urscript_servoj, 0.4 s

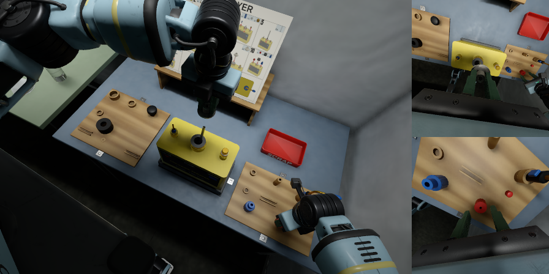R joints 113 71 -110 105 82 -67 -14, 441 -419 63, 0 0 -100, 76 -66 0, 45. L joints 134 -3 -89 66 -74 97 -105, 503 -75 349, -1 0 -100, 7 -100 0, 19. Torso joints 409. Base. Camera 222 -203 769, 43 19 -88, 49 -87 6
servoj([1.9677, 1.2463, -1.9270, 1.8332, 1.4381, -1.1749, -0.2393]) # right
rq_move(150) # right
servoj([2.3357, -0.0594, -1.5494, 1.1545, -1.2837, 1.7009, -1.8309]) # left
rq_move(212) # left
set_torso([0.409])
set_base([0.000, 0.000, 0.0000])

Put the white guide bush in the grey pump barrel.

servoj([1.9678, 1.2472, -1.9268, 1.8337, 1.4384, -1.1744, -0.2399]) # right
servoj([2.3094, -0.0577, -1.5636, 1.1736, -1.3024, 1.6728, -1.8199]) # left
rq_move(222) # left
